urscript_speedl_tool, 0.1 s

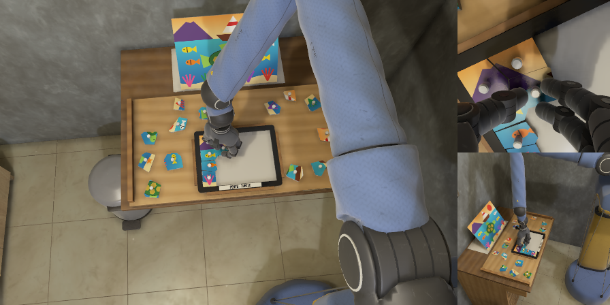R -27 1301 503, 0 100 -1, 93 0 -38, 11, tips 0 -18 177, 15 17 179, -15 13 177. Base. Camera 1348, 0 94 35, 100 0 0

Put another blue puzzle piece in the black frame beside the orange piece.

speedl(in_tool([0.012, 0.008, -0.062, 0.00, 0.00, 0.00]), a=5)
rq_move(217)
set_thumb([0.000, 0.000, 0.000])
set_index([0.000, -0.018, 0.002])
set_middle([0.000, 0.000, 0.000])
set_base([0.000, 0.000, 0.00])
